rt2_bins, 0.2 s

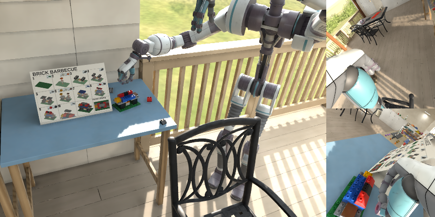R 449 -703 906, 6 0 -100, 94 -34 6, 0, tips 25 49 131, 29 70 134, 9 55 82. L 683 -127 1478, 0 -1 -100, -100 0 0, 119, tips 21 14 152, 30 -130 154, 6 -130 154. Base. Camera 1707 310 1803, -72 -41 -56, -53 84 7

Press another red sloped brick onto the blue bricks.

0 125 94 128 124 125 120 193 127 116 129 127 140 129 128 129 131 128 128 128 128 128 128 0 128 128 128 128 128 128 128 128 128 128 128 128
